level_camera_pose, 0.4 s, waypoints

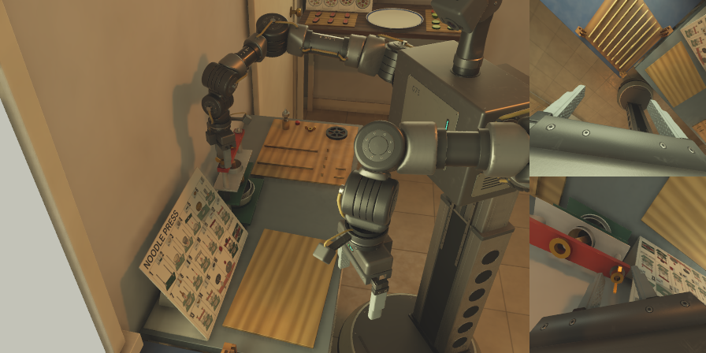R -163 908 1260, 0 100 0, 49 0 -87, 48. L 143 697 570, 0 100 0, -31 0 95, 110. Base. Camera 1168, -2 61 79, 100 4 0
R459727565500600500549500413048 L536674392500600500469500595110 B500500500

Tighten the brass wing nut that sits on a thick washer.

R461726565500600500549500413048 L536674393
